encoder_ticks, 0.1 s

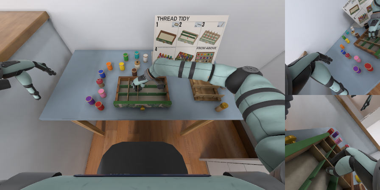R joints 74 37 -77 88 114 -48 -28, 468 28 32, 1 10 -99, -4 99 10, 3, tips 13 31 105, 17 46 106, 3 46 105. L joints -25 95 54 143 110 -89 80, 339 323 258, 0 0 -100, -100 0 0, 81, tips 13 10 103, 18 -89 104, 3 -89 105. Torso joints 241. Base. Head 0 52. Camera 132 1 531, 51 0 -86, 0 -100 0
2893,2472,1172,3050,3342,1507,1732,3,13,31,105,17,46,106,3,46,105,1763,3129,2665,3676,3295,1032,2957,81,13,10,103,18,-89,104,3,-89,105,241,0,0,2048,2047,2635

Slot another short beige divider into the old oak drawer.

2899,2477,1173,3057,3344,1504,1739,10,13,27,105,17,51,106,3,51,105,1763,3129,2665,3676,3295,1031,2957,81,13,10,103,18,-89,104,3,-89,105,242,0,0,2048,2047,2635
